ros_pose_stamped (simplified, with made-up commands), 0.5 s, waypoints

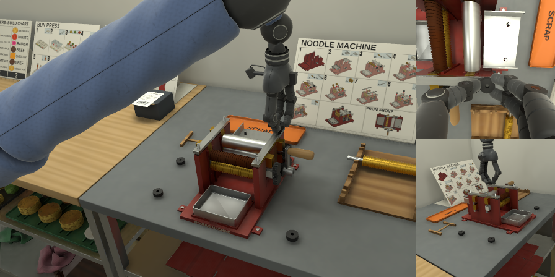R 469 -872 183, 0 0 -100, 82 -57 0, 16, tips 0 -20 175, 15 19 176, -15 19 177. Base. Camera -506 -666 760, 85 -1 -52, -7 -99 -11
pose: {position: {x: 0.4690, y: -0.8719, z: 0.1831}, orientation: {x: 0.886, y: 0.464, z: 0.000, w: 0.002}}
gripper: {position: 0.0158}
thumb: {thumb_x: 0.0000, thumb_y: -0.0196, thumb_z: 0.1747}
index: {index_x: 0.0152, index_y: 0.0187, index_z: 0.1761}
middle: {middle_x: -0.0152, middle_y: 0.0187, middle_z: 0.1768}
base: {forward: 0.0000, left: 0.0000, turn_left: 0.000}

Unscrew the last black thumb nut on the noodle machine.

pose: {position: {x: 0.4690, y: -0.8741, z: 0.1844}, orientation: {x: 0.576, y: 0.818, z: -0.001, w: 0.004}}
gripper: {position: 0.0008}
thumb: {thumb_x: 0.0000, thumb_y: 0.0026, thumb_z: 0.1648}
index: {index_x: 0.0152, index_y: 0.0022, index_z: 0.1702}
middle: {middle_x: -0.0152, middle_y: -0.0008, middle_z: 0.1689}
